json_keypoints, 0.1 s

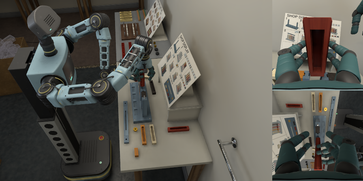R 532 -87 394, 0 0 -100, -100 0 0, 42, tips 19 -29 131, 19 29 131, -19 29 131, -19 -29 131. L 526 32 333, 100 0 0, 0 -99 12, 51, tips 18 33 130, 19 -35 131, -19 -35 131, -19 33 131. Base. Camera 445 -917 1180, 3 68 -73, 100 -9 -4
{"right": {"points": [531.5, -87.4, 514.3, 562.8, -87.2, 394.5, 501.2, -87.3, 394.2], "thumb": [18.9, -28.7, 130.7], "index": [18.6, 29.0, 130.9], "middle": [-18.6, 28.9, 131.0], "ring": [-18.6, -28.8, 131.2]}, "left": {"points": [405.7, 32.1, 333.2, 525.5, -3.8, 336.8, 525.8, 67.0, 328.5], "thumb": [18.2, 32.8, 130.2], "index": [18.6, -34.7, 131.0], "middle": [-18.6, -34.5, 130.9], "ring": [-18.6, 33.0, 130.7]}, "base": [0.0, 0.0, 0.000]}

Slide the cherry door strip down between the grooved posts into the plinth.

{"right": {"points": [531.5, -87.3, 514.2, 562.7, -87.3, 394.3, 501.2, -87.4, 394.1], "thumb": [18.9, -28.6, 130.8], "index": [18.6, 29.3, 130.9], "middle": [-18.6, 29.4, 131.1], "ring": [-18.6, -29.0, 131.2]}, "left": {"points": [405.5, 30.7, 323.7, 525.6, 3.3, 326.3, 525.3, 59.2, 319.8], "thumb": [18.3, 8.3, 123.1], "index": [18.6, 4.1, 117.0], "middle": [-18.6, 4.2, 117.0], "ring": [-18.6, -3.5, 117.0]}, "base": [0.1, 0.2, 0.000]}
